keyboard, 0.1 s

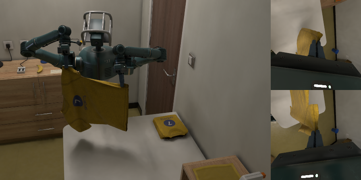R -385 730 1472, 8 86 -50, 16 -50 -85, 3. L -51 820 1425, 13 87 -48, -27 -43 -86, 3. Base. Camera 2077, 2 51 86, 100 -3 0

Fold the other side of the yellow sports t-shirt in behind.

R> a3 s3 k1 j2 x3 L> a1 w6 q2 j1 x3
